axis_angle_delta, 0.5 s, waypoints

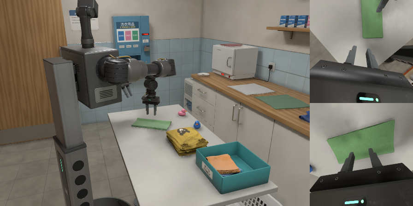R 474 53 894, -1 0 -100, -56 83 1, 43. L 434 273 979, 20 -43 -88, -93 -35 -4, 30. Base. Camera -433 -1229 1533, 56 76 -34, 80 -60 -2

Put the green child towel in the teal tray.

right position: 0.4 0.6 -7.5; rotation: -0.13 -0.26 0.96 1.7
left position: 0.3 0.4 0.1; rotation: -0.93 -0.38 -0.01 0.3
base: 0.0 0.0 0.0
